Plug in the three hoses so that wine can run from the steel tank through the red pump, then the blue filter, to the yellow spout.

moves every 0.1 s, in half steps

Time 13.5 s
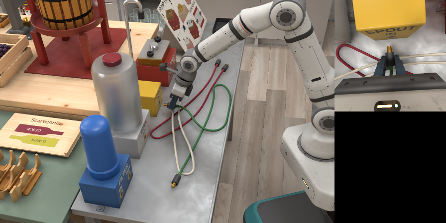C540 R491746545466594508525500597020e580635515

R497500504
R495498507
R490498512
R487498514501500502500
R483498511
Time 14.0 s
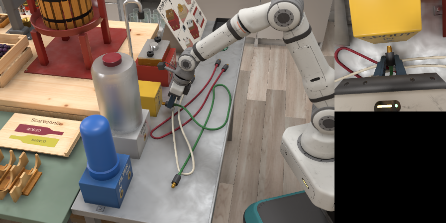C540 R488746548466594509525500597020e579636516

R483498507
R486498503
R486498503
R484500504
R482500505
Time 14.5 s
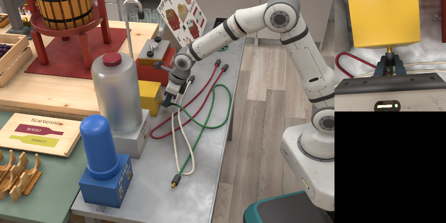C540 R485746549466594509525500597020e576638517

R478500505501500502500
R473502505502500504500
R476502506
R473502505501500506500
R476502506
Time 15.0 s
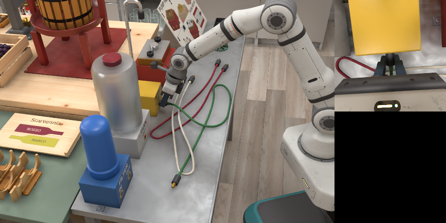C540 R482746549466594509525500597021e574639518

hold
hold
R489502501500500504500
R496502500
R500502500501500502500
R502502499
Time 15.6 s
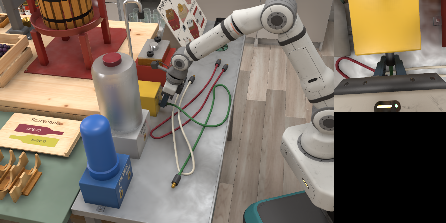C540 R482746549465593509525500597020e574639518

R504502498
hold
hold
R500500500500500500500
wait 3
R500500500500500500515
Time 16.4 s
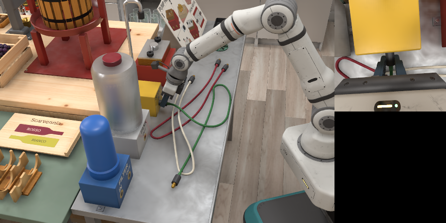C540 R482746549465593510525499597020e575639517

hold
hold
hold
hold
hold
R513472495499496498500
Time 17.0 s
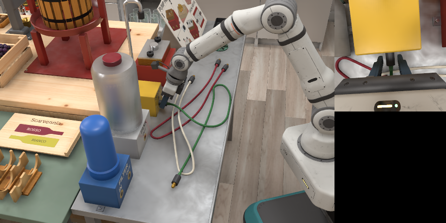C540 R482746549465593510525499597035e575639517

R524446485499490498500
R534422462500474500500
R536422431503458501503
R531442400504448503500
R523468377504446503500
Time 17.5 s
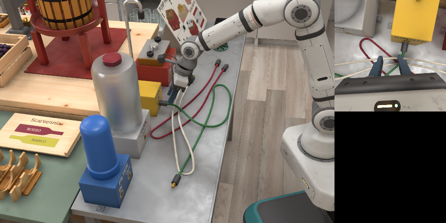C540 R490730534463593500495498600039e588631511

R518490366503446501500
R514496364503446501500
R516498363503446501500
R515500361504446503500
R513498362504444503500
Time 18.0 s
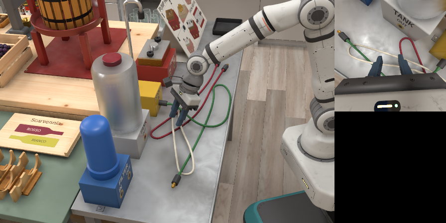C540 R494729503465593487455495589038e595628503

R513498362503444501500
R514506364503446501500
R512516365501446502500
R505536377501446502500
R497554395501450502500
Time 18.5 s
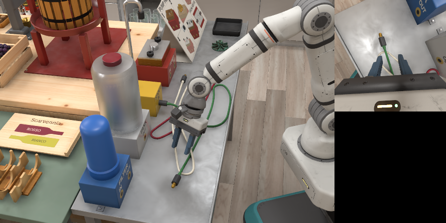C540 R497733468474593474417492555038e592629496

R492560425503462501500
R493550452501476502500
R497530477500488500500
hold
R500502500
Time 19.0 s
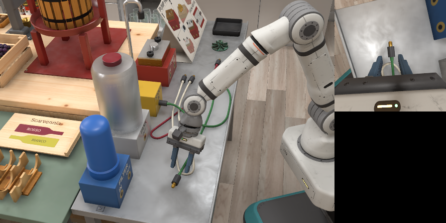C540 R496741459478593471409491541038e583633491

hold
hold
R494512497500498500500
R490526494
R487540489499498503500
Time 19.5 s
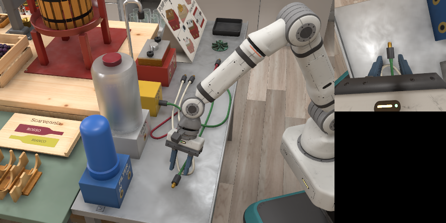C540 R494745459478593470409491541038e581634491

R488544486
R489538488
R491530491
R495514496
hold
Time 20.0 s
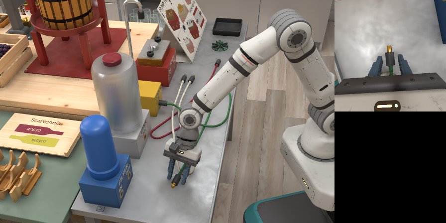C540 R492752456477592470409490540038e575638489

hold
R500500500500500500462
hold
hold
hold
hold
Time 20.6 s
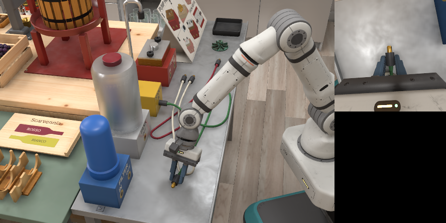C540 R492752456477592470409490540021e575638489

hold
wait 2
R500476500500506500500
R498454496499516498500
R495442496497534499500
R492450493496550497500
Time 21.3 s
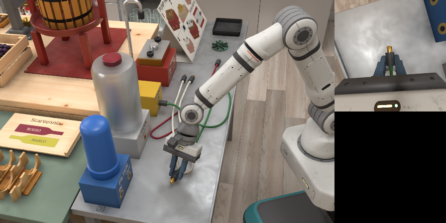C540 R492745456474592472414491550021e579635489

R482460491495558498500
R471468488495560498500
R462484488494562497500
R457500487495562496500
R455510492495562496500
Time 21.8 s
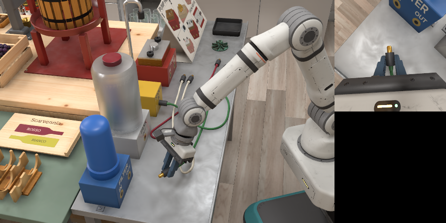C540 R484739454465592485450495587021e580635486

R454516495495562498500
R455518501495562498500
R458520502495562498500
R459520504494560497500
R463520506496556497500
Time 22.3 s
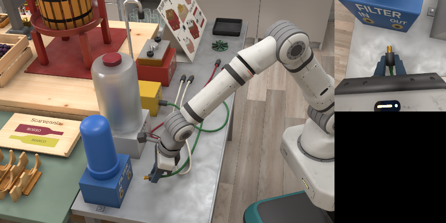C540 R473743453463593502501499600021e570642480

R467518506496544497500
R475514504497532499500
R486506503
R494502501500506500500
hold
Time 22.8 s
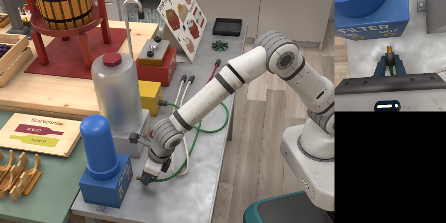C540 R467746455465593509525500597021e564647477

hold
hold
R492496506501502506500
R481494510502502512500
R474494511
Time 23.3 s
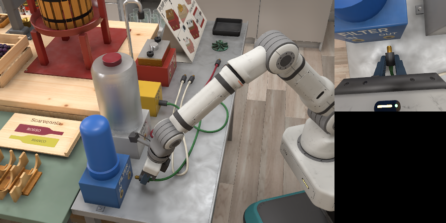C540 R466746455461592510526500597021e564647477

R475498509
R479500507
R482500505501500502500
R484498504
R482498505
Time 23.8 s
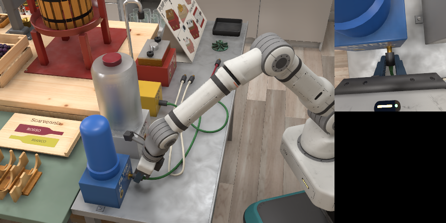C540 R461746457460591511526500597021e562649478

R479498507
R474498507500500504500
R476498506
R474498507501500506500
hold
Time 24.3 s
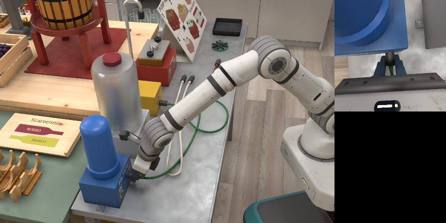C540 R457746458460591511526500597021e559651478

R482498505
hold
hold
R490498503
R496500502500500504500
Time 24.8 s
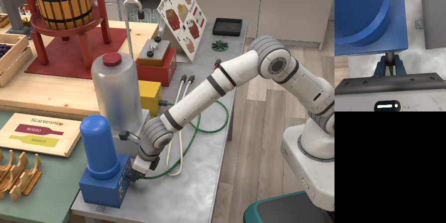C540 R457746458460591511526500597021e559651478

R500500500501500502500
R504500498500500500500
hold
hold
R504500498500500500515
hold
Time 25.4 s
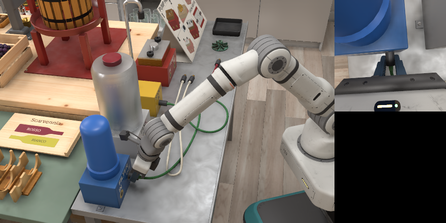C540 R458746458459591511525500597021e560651478

hold
hold
hold
hold
R513472500500502500500
R526444502499508498500
